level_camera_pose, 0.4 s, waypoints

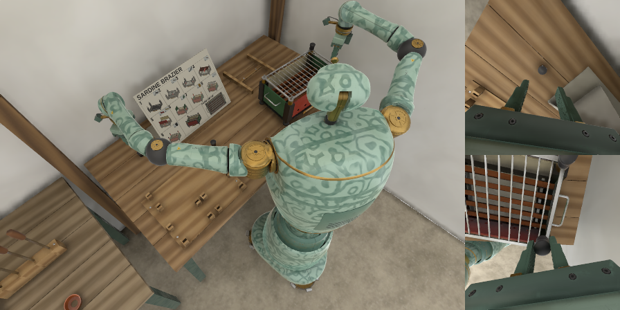R 447 879 1079, -1 100 0, 47 0 88, 26. L -474 965 690, -1 100 0, 24 0 97, 51. Base. Camera 1912, -3 85 52, 100 4 0
R612720520499600500547500588026 L382741423499600500524500597051 B500500500

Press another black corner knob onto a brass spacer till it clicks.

R612720520500600500547500588000 L381741423500600500524500597051 B499498491
